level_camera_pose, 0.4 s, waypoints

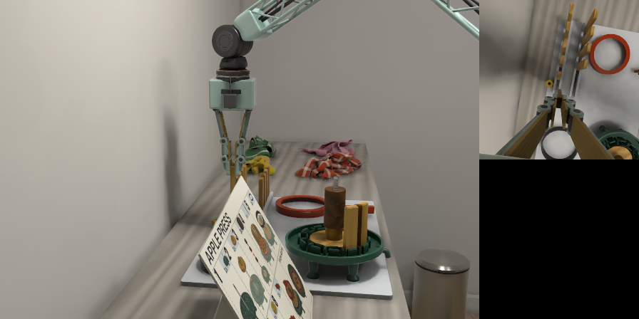R -20 369 1529, -1 100 1, 99 1 -12, 10. Base. Camera 558, 0 22 97, 100 1 0
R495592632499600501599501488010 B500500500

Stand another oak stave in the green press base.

R511574608500600500593500536000
